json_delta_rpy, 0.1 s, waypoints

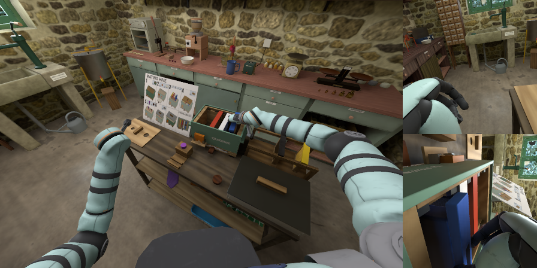R 652 -264 1068, 59 -35 -73, 51 86 0, 12, tips 11 23 104, 13 57 105, 5 38 52. L 497 301 1135, 57 -5 -82, -19 -98 -7, 23, tips 14 -14 91, 14 -64 91, 5 -36 62. Base. Head -6 45. Camera 77 -10 1568, 70 -8 -71, -11 -99 0

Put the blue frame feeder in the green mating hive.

{"right": {"position": {"x": 0.0, "y": 0.5, "z": -1.5}, "grip": 0.00, "thumb": {"thumb_x": 3.4, "thumb_y": 25.1, "thumb_z": -9.7}, "index": {"index_x": 4.2, "index_y": -24.7, "index_z": -9.8}, "middle": {"middle_x": 0.0, "middle_y": -0.9, "middle_z": 0.9}}, "left": {"position": {"x": -0.2, "y": -0.2, "z": 0.1}, "rotation": {"roll": -0.1, "pitch": -0.4, "yaw": 0.0}, "grip": 0.30, "thumb": {"thumb_x": 0.0, "thumb_y": 0.1, "thumb_z": 0.0}, "index": {"index_x": -0.8, "index_y": -1.0, "index_z": 0.7}, "middle": {"middle_x": 0.0, "middle_y": 0.0, "middle_z": 0.1}}, "head": {"pan": 0.0, "tilt": -0.5}}
